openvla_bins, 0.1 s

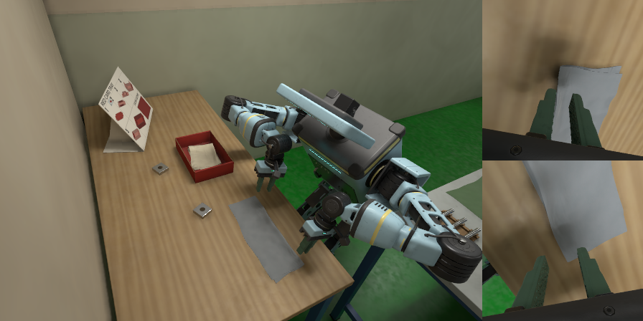R 91 110 1137, -22 81 54, -94 -3 -34, 36. L 211 303 971, -40 81 43, -80 -7 -60, 18. Base. Camera 1688, 6 -77 -63

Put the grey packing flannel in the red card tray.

128 127 123 128 140 133 100 128 126 126 130 131 125 42 128 128 128
